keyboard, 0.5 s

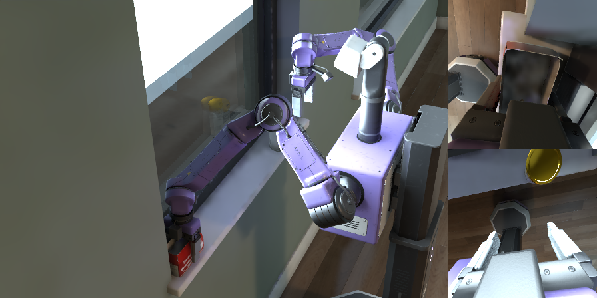R 212 1008 1771, 0 100 0, 46 0 89, 94. L -178 1217 1311, -4 100 -7, -87 0 49, 70. Camera 1240, -3 55 83, 100 5 0

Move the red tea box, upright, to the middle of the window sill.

L> d10 r25 w17 x2
